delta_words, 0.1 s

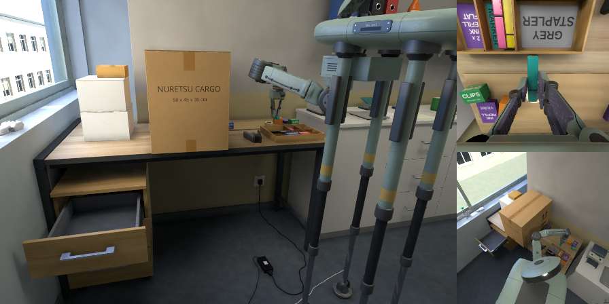R 296 344 1718, -2 100 1, -97 -1 -25, 18. Base. Camera 1194, 1 33 94, 100 -2 0

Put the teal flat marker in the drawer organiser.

R right 52 up 3 near 35 tipright 1 close 6
